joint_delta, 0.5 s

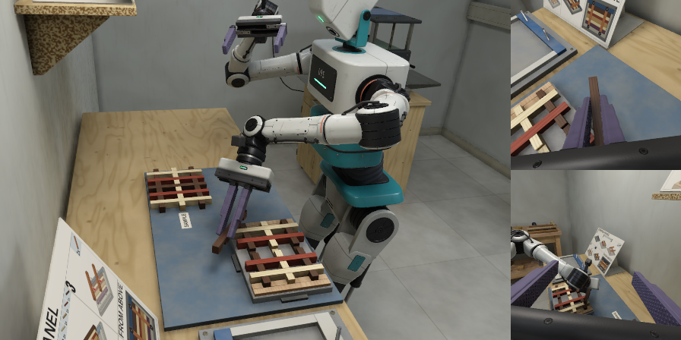R joints 73 16 -31 126 -113 77 33, 395 86 435, 38 90 -23, 90 -41 -13, 128. L joints 108 59 -121 114 -129 89 115, 513 432 94, 40 57 -72, 82 -57 1, 15. Torso joints 361. Base. Camera 686 1284 706, -23 -86 -46, -97 23 6

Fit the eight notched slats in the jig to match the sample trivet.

R501500499500499501501500 L540701474642403383290485 B500500500
